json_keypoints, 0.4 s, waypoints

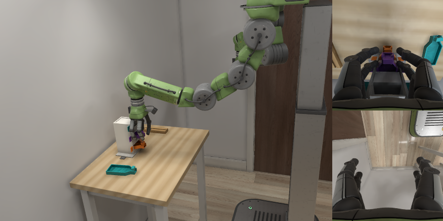R 272 -546 926, 0 0 -100, 0 100 0, 126, tips 18 -74 147, 18 74 147, -18 74 147, -18 -74 147. L 582 281 895, 0 0 -100, 0 100 0, 38, tips 18 27 147, 18 -27 146, -18 -30 147, -18 30 148. Camera -49 1380 1502, 38 -85 -37, -92 -38 -9
{"right": {"points": [272.4, -546.1, 1045.9, 272.0, -619.0, 925.8, 272.0, -472.9, 926.0], "thumb": [18.4, -73.8, 146.7], "index": [18.4, 73.6, 146.7], "middle": [-18.4, 73.6, 146.7], "ring": [-18.4, -73.6, 146.7]}, "left": {"points": [582.2, 280.8, 1015.1, 581.7, 309.7, 895.1, 581.9, 252.2, 895.0], "thumb": [18.3, 26.8, 146.8], "index": [18.4, -26.7, 146.3], "middle": [-18.4, -30.3, 147.1], "ring": [-18.4, 30.3, 147.5]}}

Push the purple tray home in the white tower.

{"right": {"points": [271.5, -546.3, 1046.1, 271.2, -619.1, 926.0, 271.3, -473.0, 926.3]}, "left": {"points": [579.7, 280.5, 1015.9, 579.9, 309.3, 896.0, 580.0, 252.1, 895.9], "thumb": [18.3, 27.7, 146.3], "index": [18.4, -27.2, 146.4], "middle": [-18.4, -27.4, 147.1], "ring": [-18.4, 27.6, 146.5]}}
